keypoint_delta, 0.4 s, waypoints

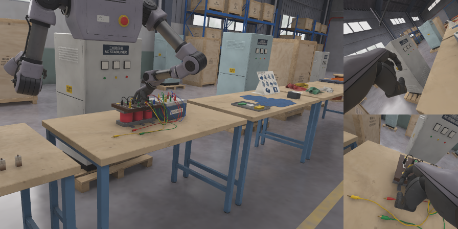R -177 383 1604, -21 96 -16, -56 2 83, 10, tips 15 29 108, 22 64 110, 5 43 75, -11 40 66, -27 38 59. L -727 269 1571, 12 80 59, -8 60 -80, 10, tips 15 -29 108, 22 -64 109, 5 -44 74, -11 -40 66, -27 -37 60. Base. Camera 552, 2 26 97, 100 -7 0

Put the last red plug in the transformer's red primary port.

R519600516496488467502495459t500500500i499500500m500500501r500500500l500500500 L500500500500497504499502497t500500500i500501500m500500500r500500500l499500500
